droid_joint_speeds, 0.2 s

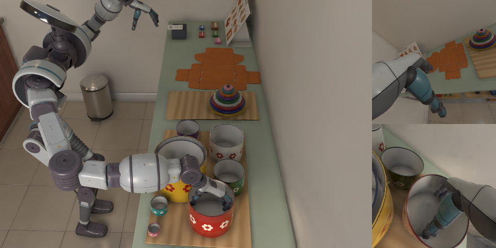R joints 98 64 -81 75 81 -59 8, 810 -546 116, -16 -2 -99, 98 7 -16, 115, tips 21 -10 153, 30 126 155, 6 125 155. L joints 1 65 64 135 71 -109 37, 404 555 370, 0 0 -100, -92 -38 0, 119, tips 21 14 152, 30 -130 154, 6 -130 154. Torso joints 491. Base. Camera 796 -1473 1373, -6 75 -66, 100 6 -2

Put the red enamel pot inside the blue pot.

[-0.01, 0.03, 0.00, 0.05, -0.01, 0.00, 0.02, 0.00, -0.001, -0.035, -0.018, 0.000, 0.042, -0.021, 0.000, 0.035, -0.014, 0.00, 0.00, 0.00, 0.00, 0.00, 0.00, 0.00, 0.00, 0.000, 0.000, 0.000, 0.000, 0.000, 0.000, 0.000, 0.000, 0.000, 0.000, 0.000, 0.000, 0.00]
